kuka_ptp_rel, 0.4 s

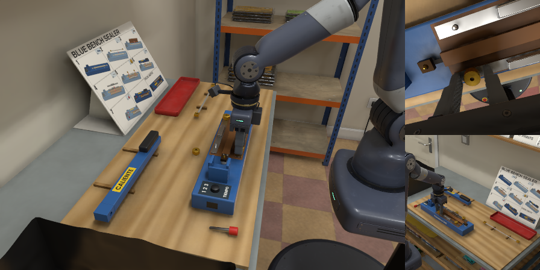R joints -13 26 99 0 56 -167, 441 85 947, 0 0 -100, -1 -100 0, 32. Torso joints 488. Base. Camera 380 759 1408, 20 -82 -54, -97 -25 2

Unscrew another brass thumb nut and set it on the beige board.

PTP_REL {A1 -0.07, A2 -0.52, A3 -0.16, A4 0.09, A5 0.69, A6 24.80}
